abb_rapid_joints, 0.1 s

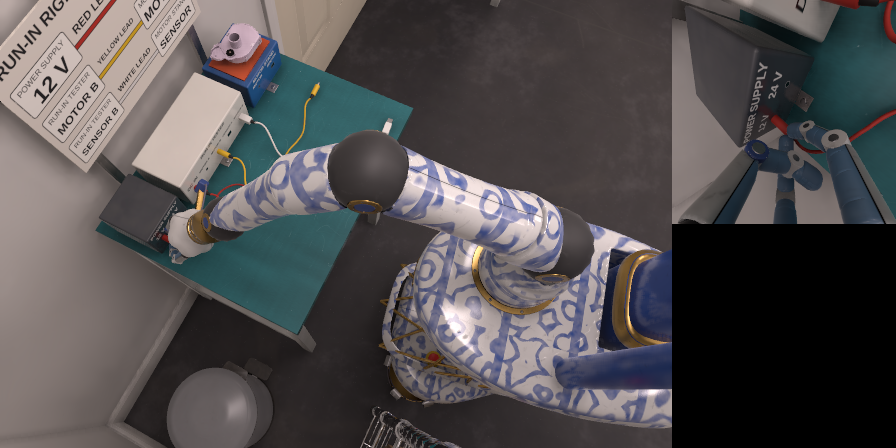R joints -9 50 1 92 62 -1 144, 714 110 56, 61 9 -78, -76 31 -56, 17, tips 0 28 101, 9 7 145, -7 7 145. Torso joints 540. Base. Camera 291 287 1021, 11 -30 -95, -96 -29 -2
MoveAbsJ [-9.4,50.4,0.7,92.0,61.8,-1.5,144.0], vmax, fine, tool0;
g_MoveTo 16.9;
Set_thumb [0.0,27.9,100.9];
Set_index [9.3,7.2,145.4];
Set_middle [-6.8,7.0,144.9];
Set_torso [539.7];
Set_base [0.0,0.0,0.0];

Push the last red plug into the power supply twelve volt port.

MoveAbsJ [-7.0,50.6,4.1,92.5,60.5,-4.2,143.6], vmax, fine, tool0;
g_MoveTo 0.2;
Set_thumb [0.0,28.5,101.8];
Set_index [-2.8,-2.8,138.5];
Set_middle [3.0,-2.3,138.2];
